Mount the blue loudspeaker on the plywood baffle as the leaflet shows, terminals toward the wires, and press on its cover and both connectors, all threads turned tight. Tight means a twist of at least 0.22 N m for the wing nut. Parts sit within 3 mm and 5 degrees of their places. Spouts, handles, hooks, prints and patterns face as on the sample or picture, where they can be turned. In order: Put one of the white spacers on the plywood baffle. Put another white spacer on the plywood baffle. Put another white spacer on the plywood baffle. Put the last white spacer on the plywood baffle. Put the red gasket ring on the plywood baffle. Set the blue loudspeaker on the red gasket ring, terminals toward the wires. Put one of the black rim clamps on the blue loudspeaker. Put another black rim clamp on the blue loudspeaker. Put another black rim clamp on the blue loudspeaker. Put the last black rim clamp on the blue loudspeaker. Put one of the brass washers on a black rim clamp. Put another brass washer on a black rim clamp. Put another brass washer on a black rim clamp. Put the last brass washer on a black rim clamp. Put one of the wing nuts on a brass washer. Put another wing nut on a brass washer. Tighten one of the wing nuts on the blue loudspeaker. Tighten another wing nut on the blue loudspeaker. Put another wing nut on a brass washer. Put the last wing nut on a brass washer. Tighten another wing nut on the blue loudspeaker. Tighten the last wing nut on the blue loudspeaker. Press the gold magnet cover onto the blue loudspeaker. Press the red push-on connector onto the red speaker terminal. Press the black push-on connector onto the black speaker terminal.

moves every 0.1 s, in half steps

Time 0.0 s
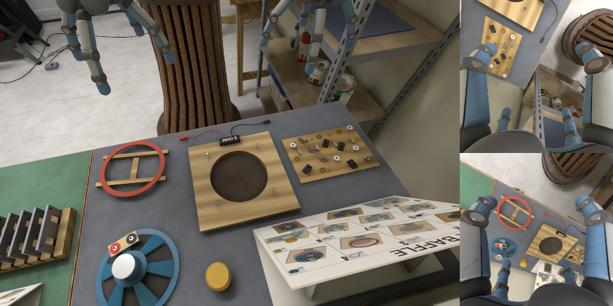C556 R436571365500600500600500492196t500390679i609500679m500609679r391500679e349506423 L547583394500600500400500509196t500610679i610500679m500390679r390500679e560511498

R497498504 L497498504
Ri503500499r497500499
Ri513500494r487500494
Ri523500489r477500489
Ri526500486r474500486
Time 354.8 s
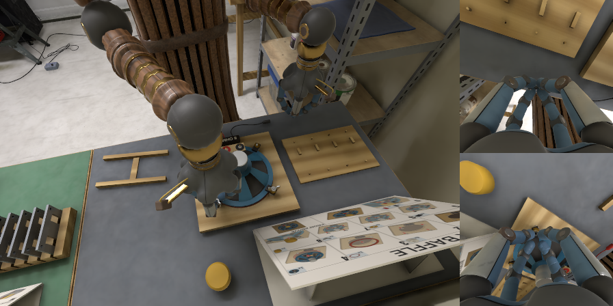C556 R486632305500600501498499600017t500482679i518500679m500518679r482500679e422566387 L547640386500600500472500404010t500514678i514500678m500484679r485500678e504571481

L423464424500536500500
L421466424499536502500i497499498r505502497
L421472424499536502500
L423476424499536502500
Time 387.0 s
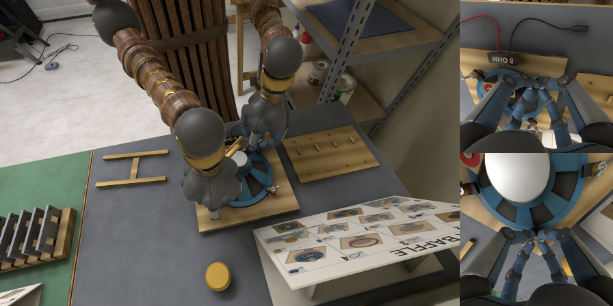C556 R486639305500600500501500400017t500482679i518500679m500518679r481500679e427567392 L516639353487599497553509584017t500518679i518500678m501481679r482500679e518572460

R499498502500592500500 L499498502489590497500
R499498502500590500500 L500500500489590497500
R499498502500590500500i498501499r502499499 L500500500489590497500m500502498
R499498502500592500500 L499498502489590497500
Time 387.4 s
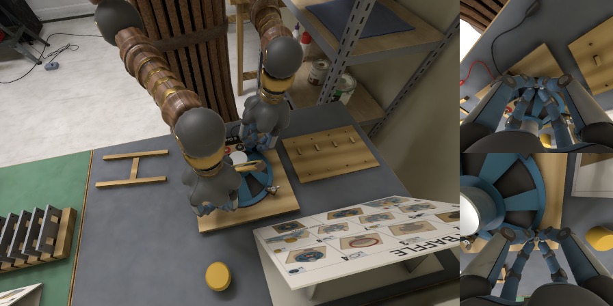C556 R486639305500600500436500423017t500482679i518501679m500518679r482499678e428567392 L516639353488599497595513529016t500518679i518500678m500482679r482500679e518572460

R499498502500592500500 L499498502488590498500
R499498502498590499500r502499500 L499498502488592498500t500500499
R499498502498590499500 L499498502489592497500t500500499m501501500
R498486501500566500500 L499486502490566497500t500501500
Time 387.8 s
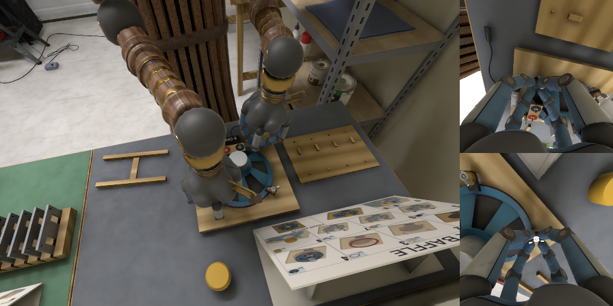C556 R486639305500600500401500483017t500482679i518500679m500518679r482500679e429567393 L516639353487599497591510459017t500518678i518500678m499482678r482500679e519572460

R499464502500514500500i498501499 L499464502498514499500t500500501
R499456502500466500500 L499458502504466501500
R499474502500432500500i499500500r500501500 L498476501508430502500t500499500
R499494502500412500500i501499501 L499494504511412503500m500499500
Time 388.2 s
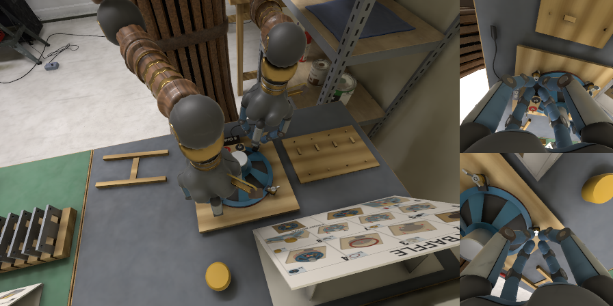C556 R486633305500600500406500467017t500482679i517501678m500518679r483499678e429567393 L515633353487599496596511476016t500518679i518500678m501483678r482500679e518572460

R499500502499406502500r498501501 L499500502513408504500
R499500502500408500500 L500500500512408502500
R499500502502408501500r499500500 L500500500512410502500
R498498501500408500500 L499498502511410503500
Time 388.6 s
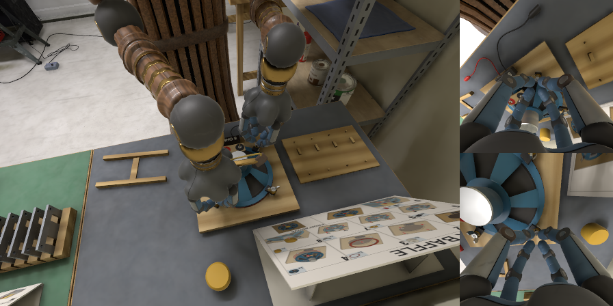C556 R486633305500600500451500413017t500482679i518500679m500518679r482500679e428567392 L516633353488599497588512546017t500518679i518500678m500482678r482500679e519572459

R499498502500408500500 L499498502511408503500
R499498502500408500500 L499498502511408503500
R499498502500408500500 L499500502511408503500
R499498502500408500500 L499500502511408503500
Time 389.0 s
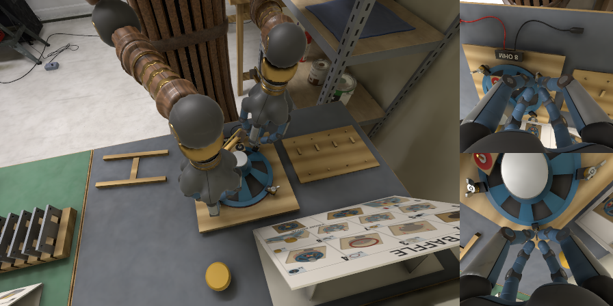C556 R486633305500600500521500402017t500482679i518500679m500518679r482500679e426567392 L516633353487599497536507593017t500518679i518500678m500482678r482500679e519572459

R499500502500408500500 L499498502511408503500
R499500502500408500500 L499498502511410503500
R499498502500408500500 L499498502511410503500
R499498502500408500500 L499498502512408502500
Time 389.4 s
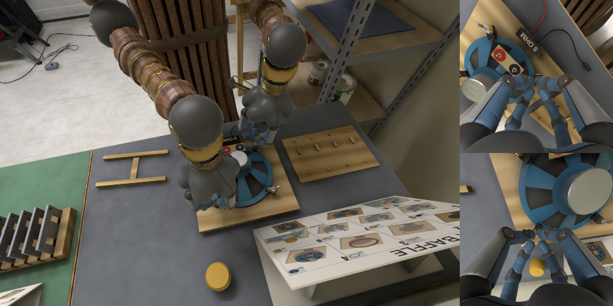C556 R486633305501600500580499440017t500482679i518500679m500518679r482500679e425567391 L516633353487599497466498594017t500518679i518500678m500482678r482500679e519572459

R499498502500408500500 L499500502512408502500
R499498502500408500500 L499500502511408503500
R499498502500408500500 L499498502510408503500
R499498502500406500500 L499498502510410503500
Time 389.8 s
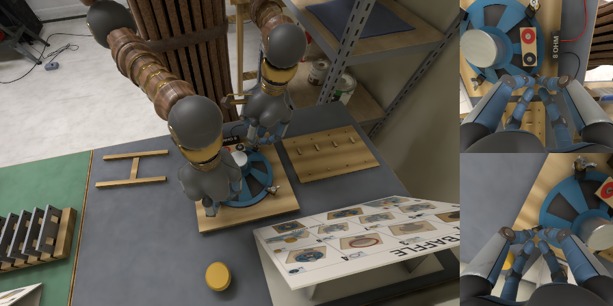C556 R486633305501600500600499508017t500482679i518500679m500518679r482500679e424567390 L516633353487599497413490548017t500518679i518500678m500482678r482500679e519572459

R499498502500408500500 L499498504511410503500
R499498502500408500500 L501498502511408503500
R499498502498408499500 L499500502511408503500
R499498502498408499500 L499500502511408503500
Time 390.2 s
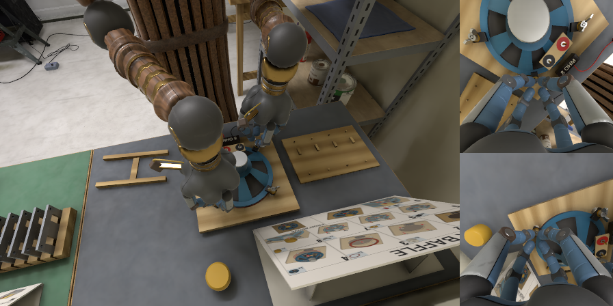C556 R486633305501600500570499571017t500482679i518500679m500518679r482500679e423566389 L516633353487599497403486479017t500518679i518500678m500482678r482500679e519572459

R499498502500408500500 L499498502512408502500
R499498502500408500500 L499498502512408502500
R499498502500408500500 L499498502510410503500
R499498502500414500500 L499498502510416503500
